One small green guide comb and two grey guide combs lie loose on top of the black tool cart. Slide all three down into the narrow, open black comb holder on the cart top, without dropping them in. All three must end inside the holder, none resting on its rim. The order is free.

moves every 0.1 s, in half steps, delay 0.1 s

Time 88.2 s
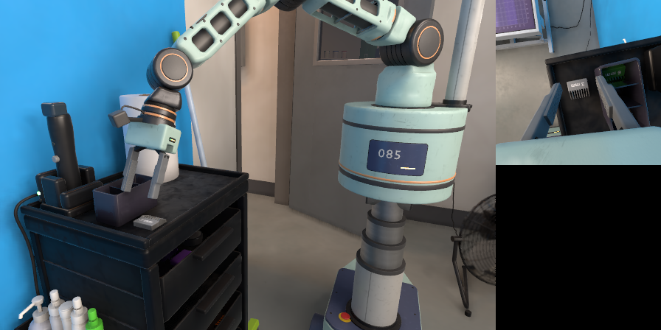C516 R450555377479591465410496544053e527449445

R516584485496494480500
R519598483
R520608481
R492510494501500498500
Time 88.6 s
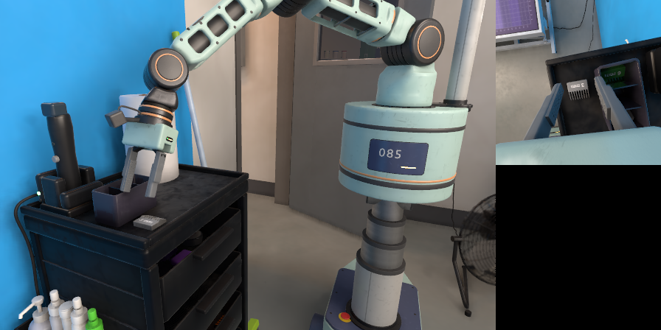C516 R450555377480591463410498543049e525452446

hold
R495510493497500492497
hold
hold
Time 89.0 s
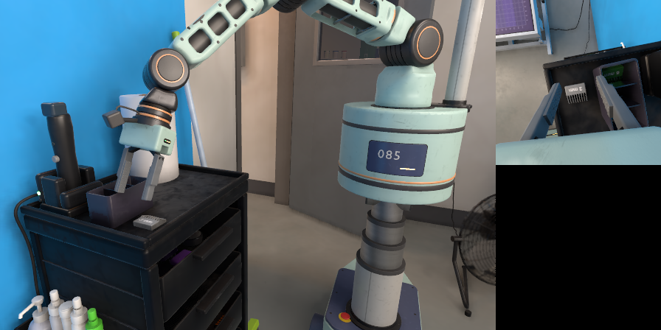C516 R448555376477591464410494543055e527450445

hold
R504502502499498493503
R507492503
R518484504499498488500
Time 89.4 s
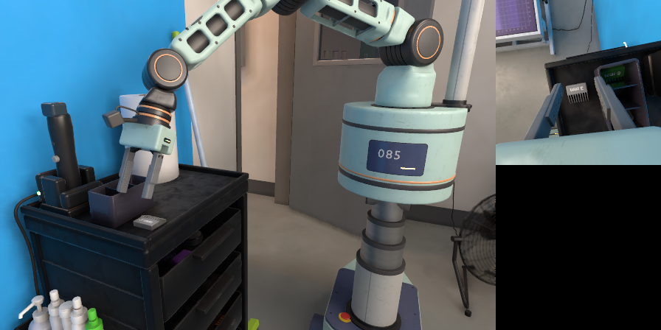C516 R449555376479590463410497543049e526451446

R531484504500498487500
R528508502499498488500
R519538502
R506554501
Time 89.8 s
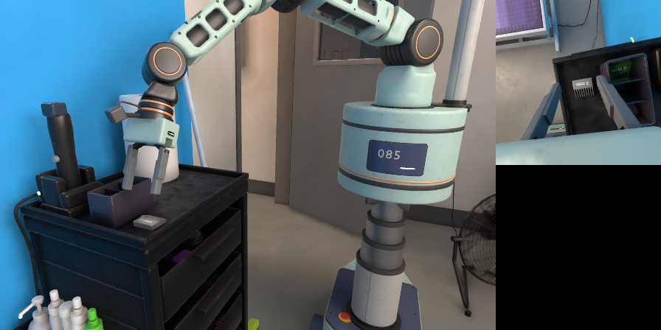C516 R453553376485592463409502542056e526449447

R497548501
R496530500
R496516500
R497506501
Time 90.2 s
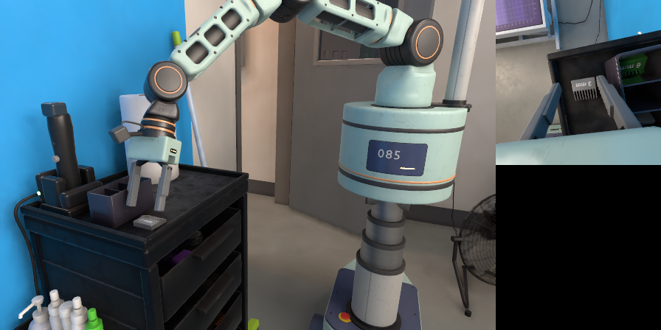C516 R453562376486592462409504542056e524455447

hold
hold
hold
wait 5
R498508499501500503500
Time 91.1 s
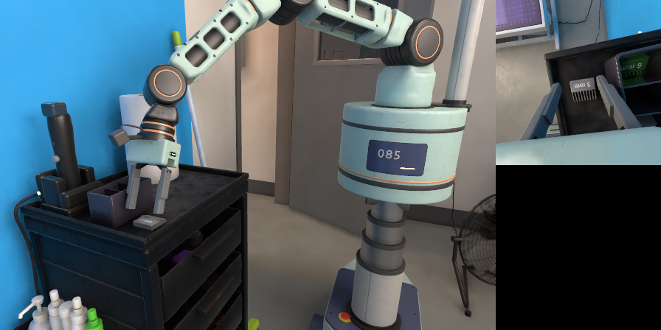C516 R453563376486592462409504542056e524456447

R495518496502500505500
R492530494502500505500
R490534493502502505500
R493528497
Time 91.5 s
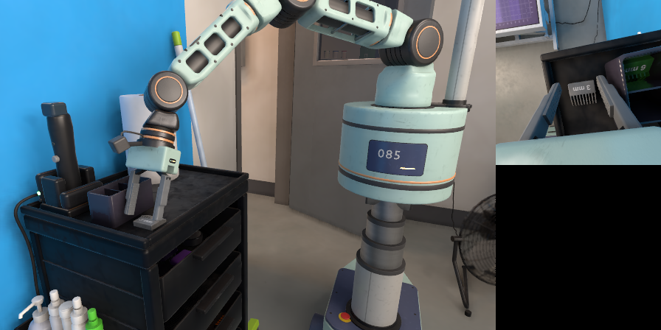C516 R452566376484592463409501542056e524458445

R497518496
hold
hold
hold
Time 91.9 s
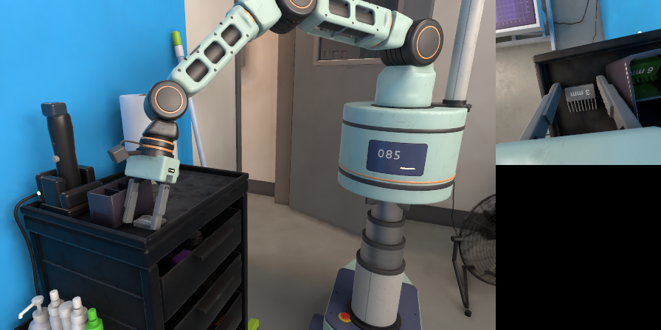C516 R451570375483592464409500543056e524461444

R502500501500500500484
hold
R500500500
hold
hold
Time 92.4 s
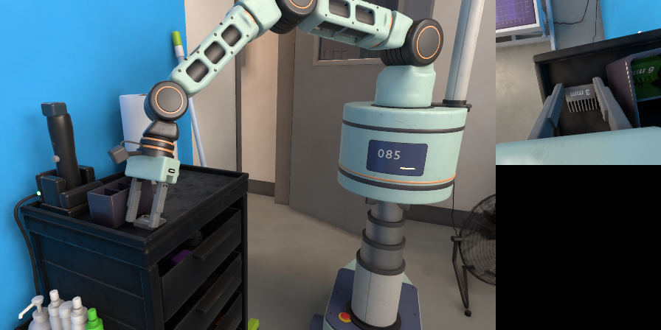C516 R451570375483592464409500543044e524461444

hold
R502498501500500500493
R502498501500500500504
hold
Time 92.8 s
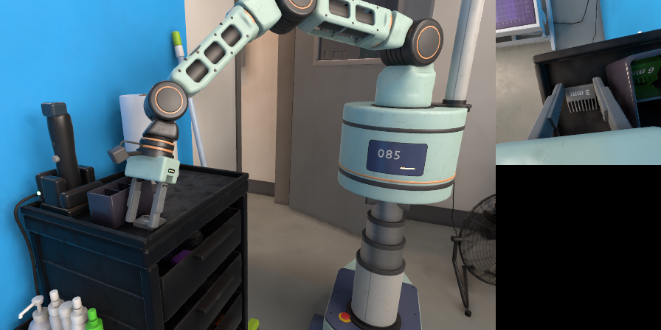C516 R451570375483592464409500542044e524461444

hold
hold
R500500500
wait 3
R503492504
R505484509
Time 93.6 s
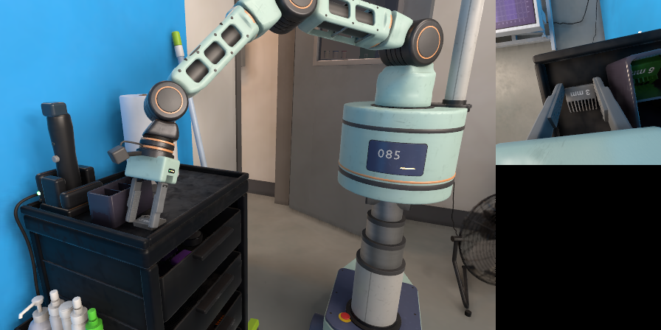C516 R451570375483592464409500543044e524461444

R514472527
R525464550500498500500
R539468581500492500500
R546476607498484499500
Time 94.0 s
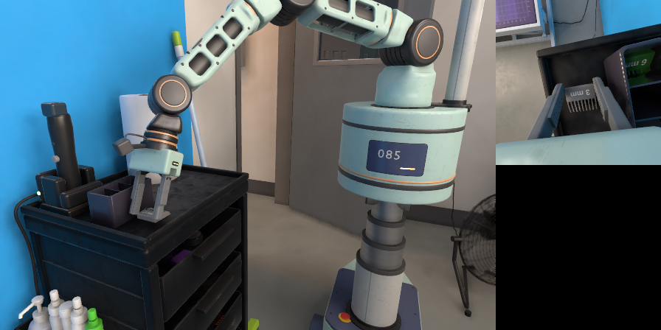C516 R453566378483592464409500542044e524455447

R549492610498478499500
R546504602498476499500
R539514584500478500500
R530520570500482500500
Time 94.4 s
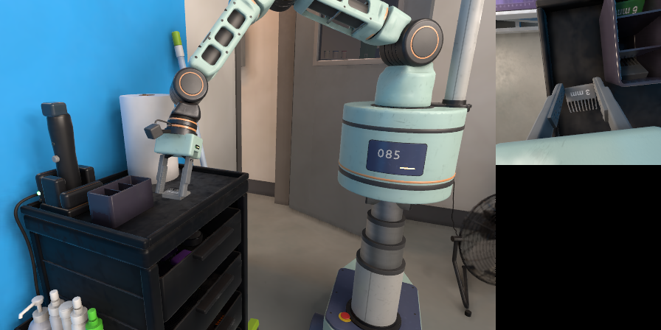C516 R461564397487591461405500532044e523444465

R520528550
R512528535
R507520523
R503512512500500500512
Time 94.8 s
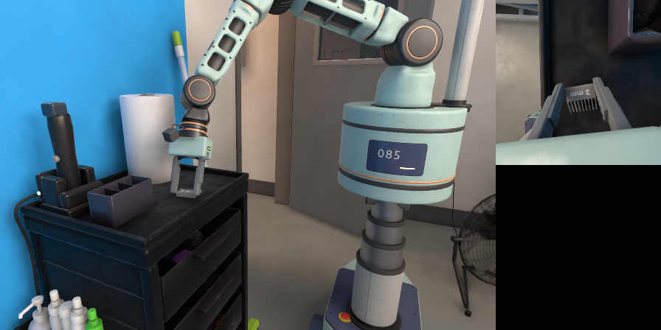C516 R465568407490591460403500524044e521445474

R500506504
hold
hold
hold
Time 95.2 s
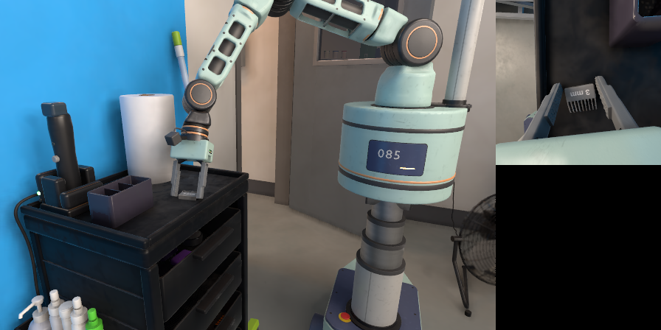C516 R466570409490591460403500524056e521446475

hold
R500498500503500499500
R499498502508500497500
R501496503518500495500
R504492502530500492500
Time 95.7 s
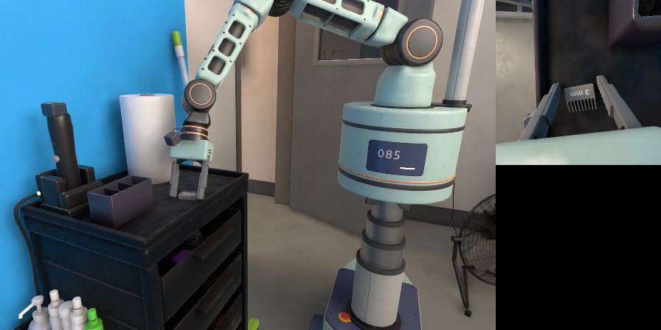C516 R465570409490592462403500525056e521445474

R503488504545500489500
R501484503558500486500
R501484503568500484500
R501482503572500484500
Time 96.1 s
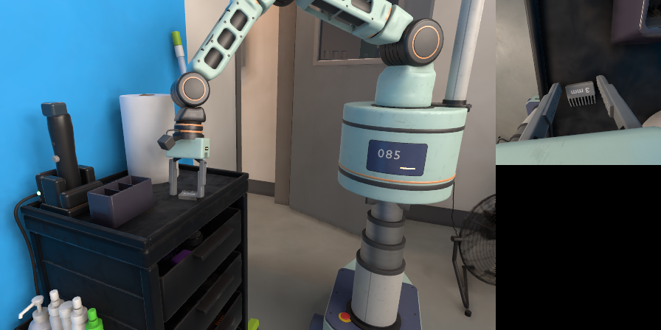C516 R466568410497599484403501524056e525443456

R503484504570500483500
R500486504565500485500
R502492505554500489500
R503496504545500491500
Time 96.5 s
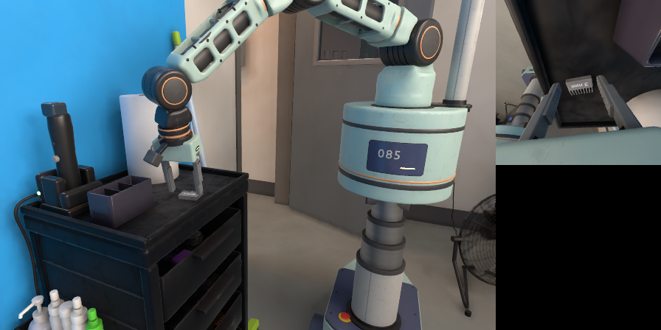C516 R466566410507597525403501524056e530455434

R503498504532500493500
R501498503522500495500
R501500503512500497500
hold
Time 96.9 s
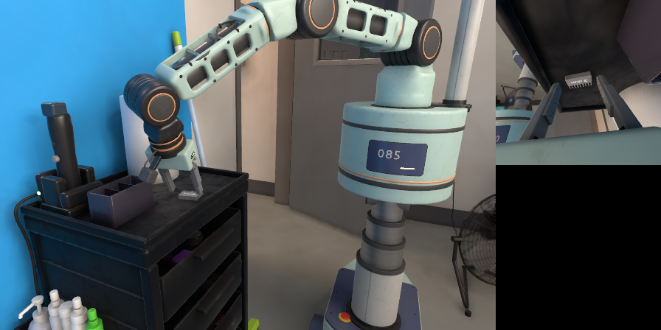C516 R466565410512588546403500524056e531470427

R501500503503500499500
hold
R500498500
hold
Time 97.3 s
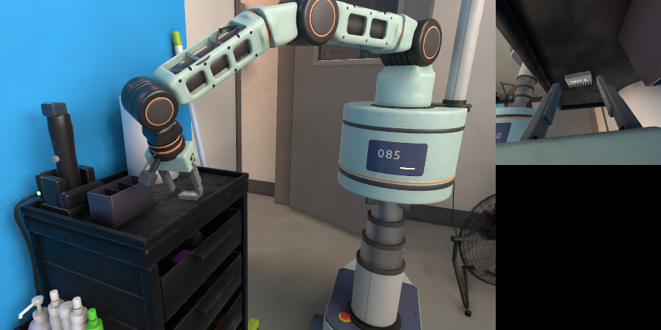C516 R466565411512587548403500525056e532473426

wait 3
R501506503
R503514504500498500500
R502522505
R501526507
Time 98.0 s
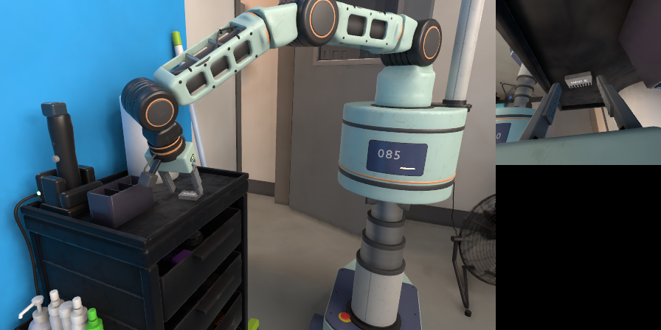C516 R466566411512587549403500524056e532473426

R501520507
R502514505
R501506503
hold
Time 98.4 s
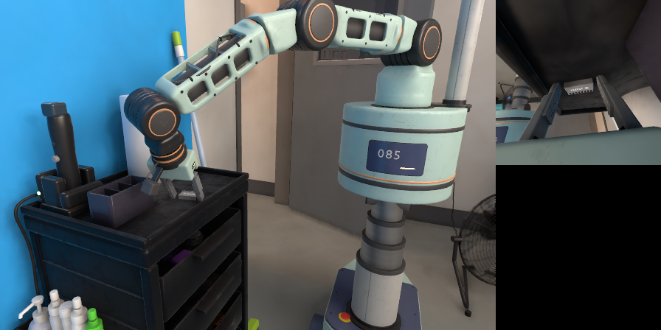C516 R466570412512587549403500524056e531475426

hold
R500500500500500500484
hold
hold
hold
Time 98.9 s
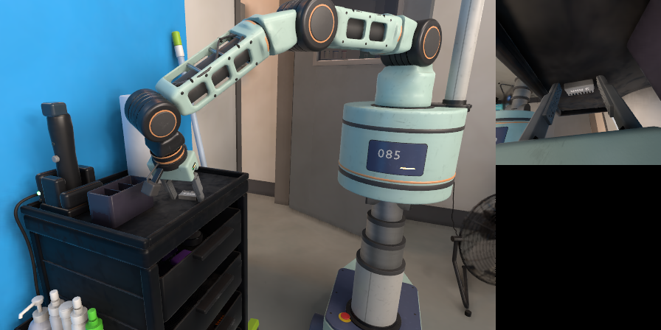C516 R467570412512587549403500524056e531475426

hold
R500498500500500500493
hold
hold
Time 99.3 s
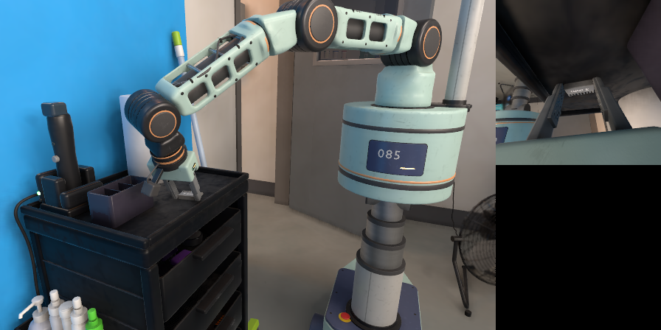C516 R466570412512587549403500524044e531476426

hold
R501494503497500501500
R499484502493500501500
R495462497482502505500
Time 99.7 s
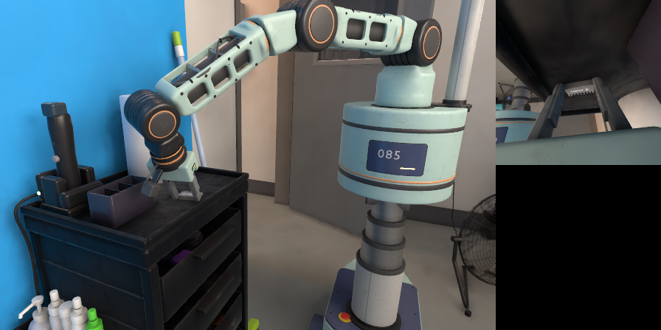C516 R467570412512587549403500524044e531475426

R486440489471504508500
R468412475455508514500
R448396461442510519500
R421396442432510520500
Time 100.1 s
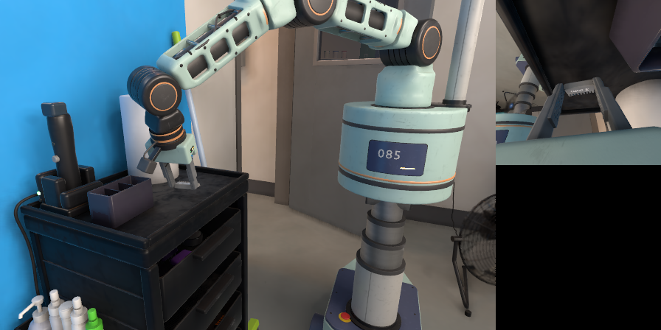C516 R464561410508594534403499526044e531460431

R405406430429510523500
R402430423430510521500
R407454426434510521500
R424480441442508519500
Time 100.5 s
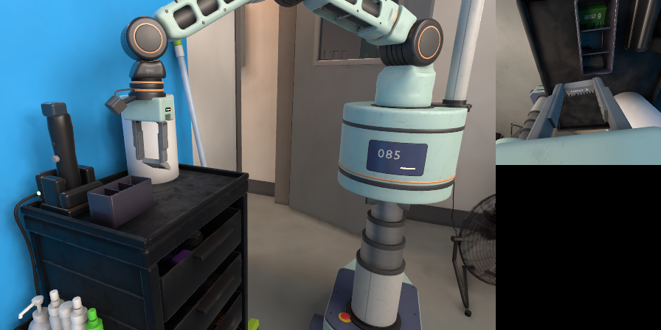C516 R449545399496600494405498532044e528447444

R441494456450506516500
R460504472463504511500
R475508483474504507500
R487508489485502504500
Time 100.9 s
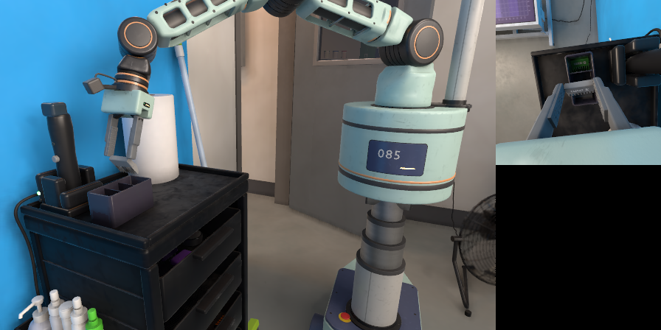C516 R437542390486592464407500537044e523451453

R494504495492502503500
hold
hold
hold
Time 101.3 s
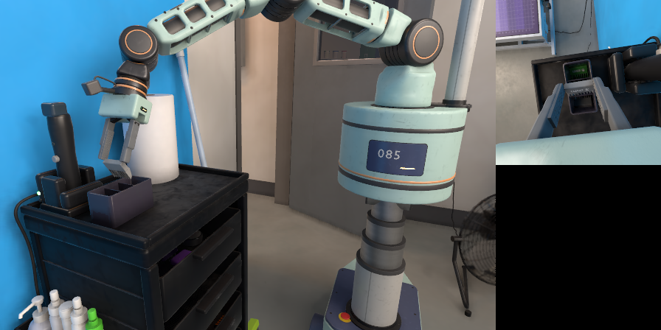C516 R436543389483589458407500538044e522452456

hold
hold
hold
R501500498
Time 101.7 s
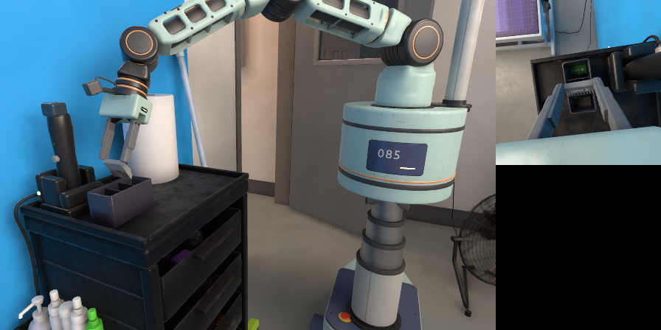C516 R435543389483589458408500538044e522452456

R503500495
R502500492
R502500492
hold
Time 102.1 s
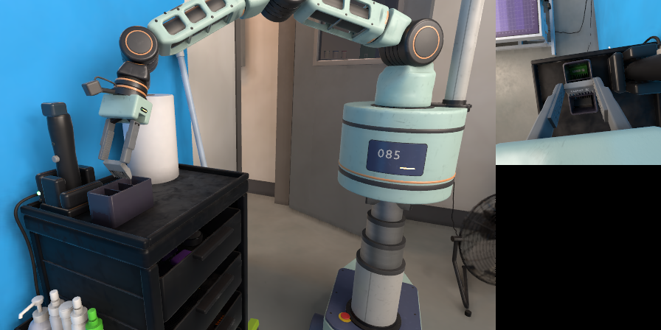C516 R436543388483589458407500538044e522453455

R501498503
hold
hold
hold
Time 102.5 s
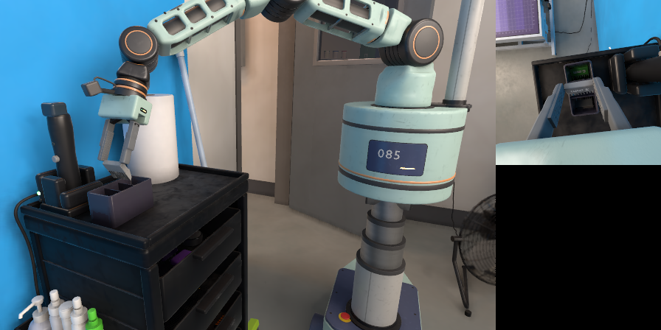C516 R436543388483589458407500538044e522453455

R500498500
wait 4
R502504501
R504510502500502500500
R504520502
R502528501
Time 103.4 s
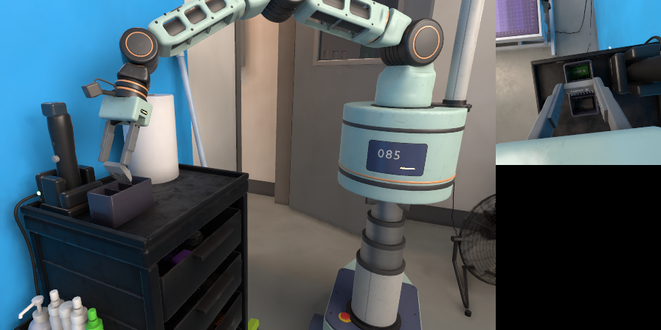C516 R436545388483589458408500539044e522453455

R501534503
R499536502
R500532500
R499526502
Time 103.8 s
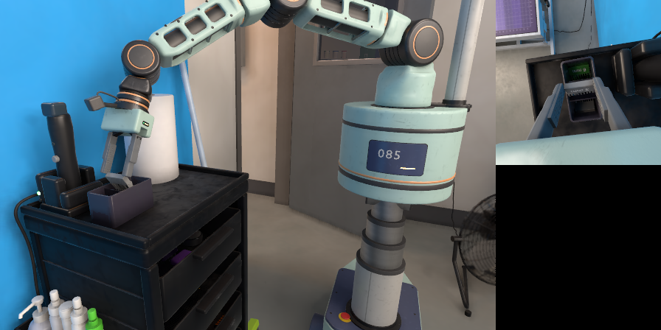C516 R436551388483589458408501539044e521456455

R499518502
R499514502499500502510
R500508500499500502506
R502502501
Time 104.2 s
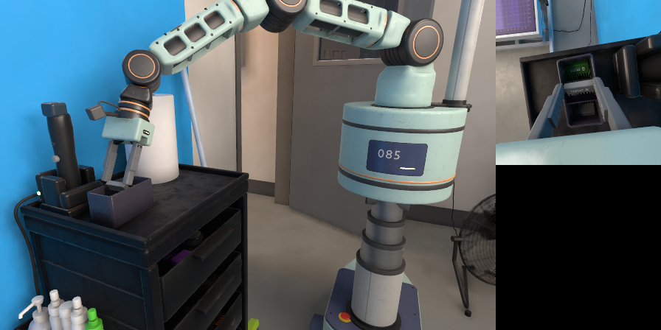C516 R436554388482589458408500539044e521459455

R503498499
R503500499
hold
hold
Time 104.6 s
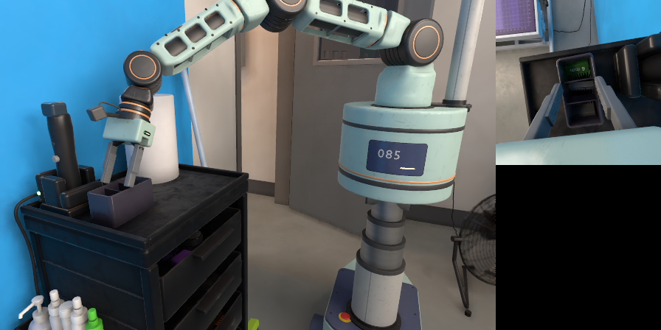C516 R436554388482589458408500539050e521459455

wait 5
R500498504
R499498506
hold
hold
hold
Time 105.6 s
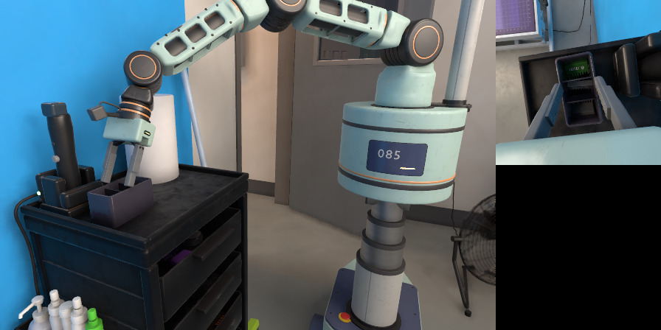C516 R436554389482589458408500539050e521458455

R501492503505500498500
R504484506511500496500
R510466507523500489500
R523450511536500484530
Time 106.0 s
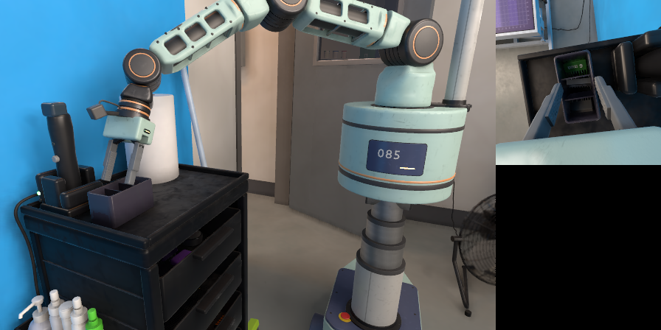C516 R436553390483590460408500539050e521458454

R545430526553500479500
R566420539563500475500
R575422547567500472500
R572428548563500475500
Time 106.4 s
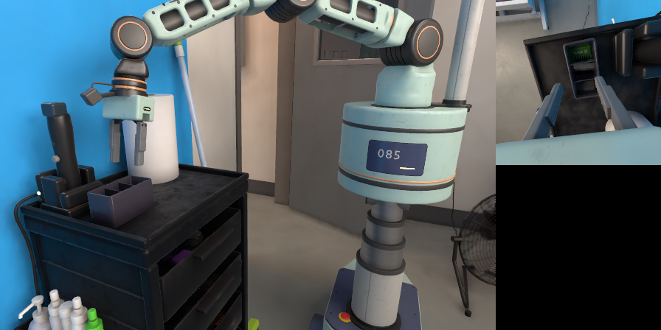C516 R443543393494599486408500539055e526455443

R559442544550500480500
R544456533538500485500
R528472520525500490500
R514486511515500492500
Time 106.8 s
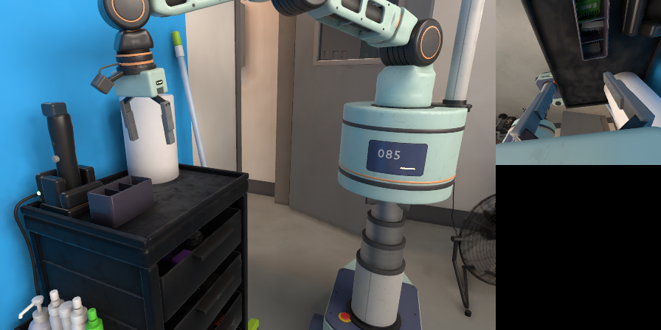C516 R453532400507598518408500538080e530455435

hold
R503498504
R502498501502500501500
R502498501
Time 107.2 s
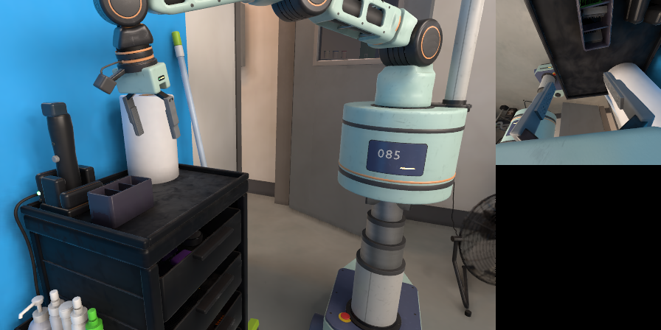C516 R455531401511596524408501538080e530458433

hold
hold
hold
hold
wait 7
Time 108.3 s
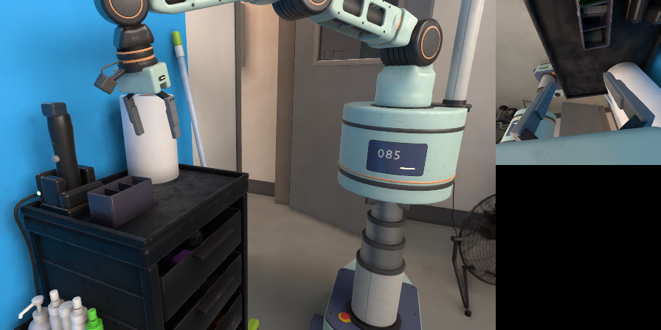C516 R455531402510596525408500538080e530457433

hold
hold
hold
hold
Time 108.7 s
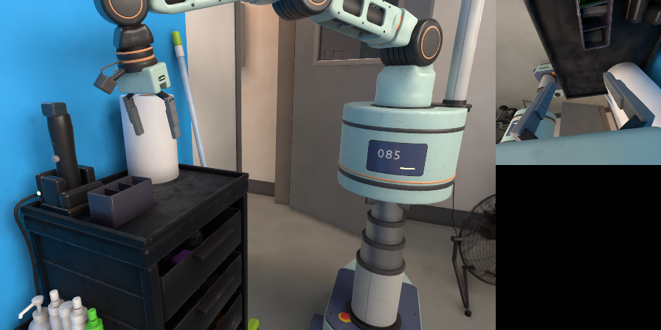C516 R455531401510596525408500539080e530457433

done
